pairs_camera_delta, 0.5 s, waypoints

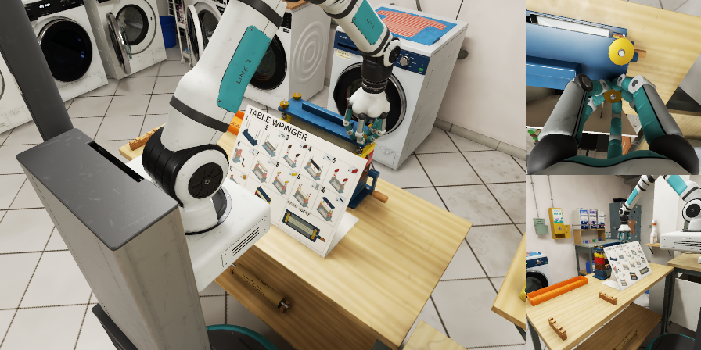R 282 -110 1054, 1 75 67, 7 66 -74, 22, tips 0 -18 146, 13 -10 146, 16 9 146, -6 20 146, -20 -7 147. Base. Camera 879, -1 -75 -67

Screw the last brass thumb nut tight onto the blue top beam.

position x=-1 y=+0 z=-2 rotation rx=+0.0 ry=+0.5 rz=+0.3 grip=+8 thumb thumb_x=+0 thumb_y=-5 thumb_z=+0 index index_x=+4 index_y=-2 index_z=+0 middle middle_x=+4 middle_y=+4 middle_z=+0 ring ring_x=-2 ring_y=+5 ring_z=+0 little little_x=-5 little_y=+1 little_z=-1 | base forward=+0 left=+0 turn_left=+0.0
